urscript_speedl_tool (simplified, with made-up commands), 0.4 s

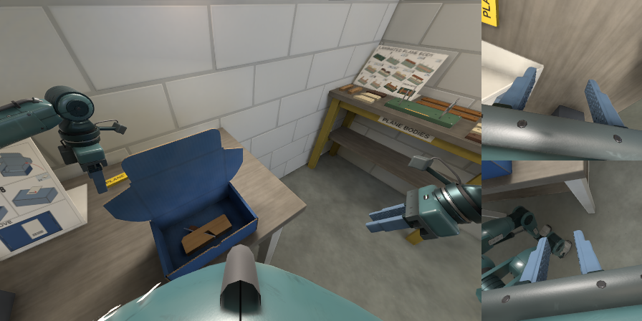R 312 372 192, -49 85 19, 68 24 69, 33. L -392 357 302, -17 97 -19, 73 0 -68, 67. Base. Head 0 43. Camera 1351, 0 68 73, 100 0 0

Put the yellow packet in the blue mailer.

right: speedl(in_tool([0.000, 0.000, 0.000, 0.00, 0.00, 0.00]), a=5)
right: rq_move(178)
left: speedl(in_tool([0.000, 0.000, 0.000, 0.00, 0.00, 0.00]), a=5)
left: rq_move(100)
set_base([0.027, 0.008, -0.296])
set_head([0.00, 0.00])
